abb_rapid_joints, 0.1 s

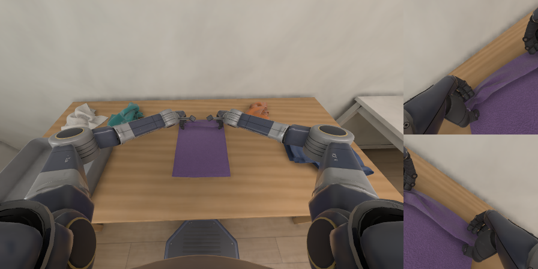R joints 27 72 -102 69 37 -42 68, 657 -104 830, 13 9 -99, 99 3 13, 33, tips 15 23 124, 21 71 125, 4 71 125, -12 71 122, -27 73 109. L joints 28 71 -101 69 37 -42 66, 656 108 828, 13 -9 -99, -99 4 -13, 32, tips 15 -24 124, 21 -70 125, 4 -70 125, -13 -71 122, -27 -73 109. Torso joints 573. Base. Head 0 52. Camera 110 0 1427, 62 0 -79, 0 -100 0
T_ROB_R: MoveAbsJ [27.4,72.3,-102.4,68.6,36.8,-41.5,68.2], vmax, fine, tool0;
T_ROB_R: g_MoveTo 32.6;
T_ROB_R: Set_thumb [14.5,23.0,124.5];
T_ROB_R: Set_index [21.2,70.5,125.3];
T_ROB_R: Set_middle [4.1,70.7,124.9];
T_ROB_R: Set_ring [-12.3,71.2,121.7];
T_ROB_R: Set_little [-27.4,73.3,109.0];
T_ROB_L: MoveAbsJ [28.1,71.2,-101.2,68.5,36.8,-41.6,65.8], vmax, fine, tool0;
T_ROB_L: g_MoveTo 31.7;
T_ROB_L: Set_thumb [14.7,-23.7,124.5];
T_ROB_L: Set_index [21.3,-70.4,125.4];
T_ROB_L: Set_middle [3.9,-70.5,125.2];
T_ROB_L: Set_ring [-12.8,-70.9,121.6];
T_ROB_L: Set_little [-27.4,-73.2,109.3];
Set_torso [572.8];
Set_base [0.0,0.0,0.0];
Set_head [-0.1,51.7];

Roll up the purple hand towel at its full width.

T_ROB_R: MoveAbsJ [27.2,72.9,-102.5,68.1,40.2,-41.6,65.7], vmax, fine, tool0;
T_ROB_R: g_MoveTo 34.3;
T_ROB_R: Set_thumb [14.6,22.1,124.5];
T_ROB_R: Set_index [21.2,71.6,125.2];
T_ROB_R: Set_middle [4.1,72.0,124.9];
T_ROB_R: Set_ring [-12.3,72.3,121.7];
T_ROB_R: Set_little [-27.3,73.9,109.0];
T_ROB_L: MoveAbsJ [27.8,71.9,-101.2,68.1,40.0,-42.2,63.9], vmax, fine, tool0;
T_ROB_L: g_MoveTo 35.9;
T_ROB_L: Set_thumb [14.7,-21.5,124.5];
T_ROB_L: Set_index [21.3,-73.4,125.5];
T_ROB_L: Set_middle [3.9,-72.5,125.2];
T_ROB_L: Set_ring [-12.8,-72.9,121.6];
T_ROB_L: Set_little [-27.4,-74.2,109.3];
Set_head [0.0,51.7];
